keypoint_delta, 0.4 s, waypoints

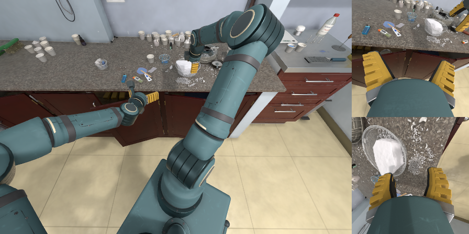R 95 476 706, -7 95 32, 20 33 -92, 62. L -154 474 469, 14 36 92, 99 -4 -14, 87. Camera 611, 0 82 57, 100 0 0

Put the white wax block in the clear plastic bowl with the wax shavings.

R490471476493491523505508477 L500500500495500500504500499
